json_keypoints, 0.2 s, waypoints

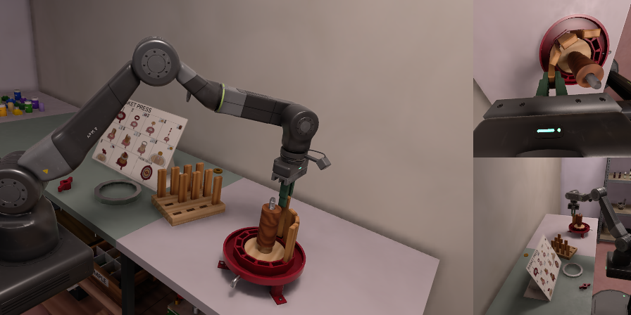R 526 -468 200, 0 1 -100, -100 0 0, 11. Base. Camera -235 -815 643, 76 52 -38, 60 -79 11
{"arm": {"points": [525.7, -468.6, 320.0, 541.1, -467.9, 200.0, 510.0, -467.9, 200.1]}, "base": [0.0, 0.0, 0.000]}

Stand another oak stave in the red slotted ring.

{"arm": {"points": [525.6, -468.1, 308.0, 535.5, -467.4, 188.0, 515.4, -467.4, 188.0]}}
